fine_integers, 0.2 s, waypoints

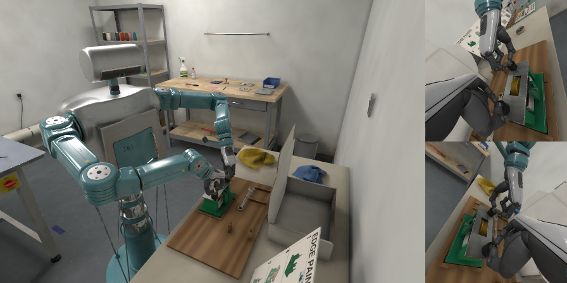R 484 73 118, 1 0 -100, 28 96 0, 2, tips 17 33 106, 18 57 108, 7 44 63. L 467 196 116, -1 0 -100, -80 60 0, 2, tips 17 -34 106, 18 -58 107, 7 -45 63. Base. Camera 907 -539 721, -52 73 -45, 82 57 -2
48425,7251,11802,4464,31037,-51,228,1743,3340,10649,1835,5689,10845,657,4447,6293,46709,19563,11641,14109,-28007,-30,210,1714,-3419,10636,1836,-5798,10742,670,-4460,6261,0,0,0

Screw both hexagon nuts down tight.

48202,7192,11602,10076,29794,66,0,1853,3839,10305,2046,4882,10390,658,4466,6249,46680,19537,11645,8770,-30114,-46,56,1789,-3990,10322,1943,-5070,10326,682,-4411,6324,52,-25,7
